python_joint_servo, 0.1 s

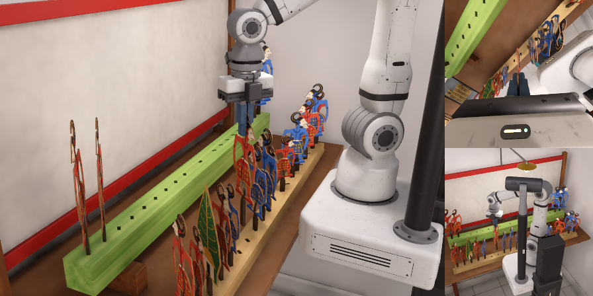R joints -41 -9 128 1 60 78, 298 208 1126, -1 0 -100, -61 -79 0, 2. Torso joints 529. Base. Camera -90 1073 1468, 42 -82 -38, -89 -46 0
arm.servo_j([-0.712, -0.149, 2.241, 0.009, 1.053, 1.361])
arm.gripper.move(0.002)
torso.move(0.529)
base.move(0.000, 0.000, 0.000)

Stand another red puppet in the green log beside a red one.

arm.servo_j([-0.680, -0.052, 2.063, 0.008, 1.134, 1.380])
arm.gripper.move(0.000)
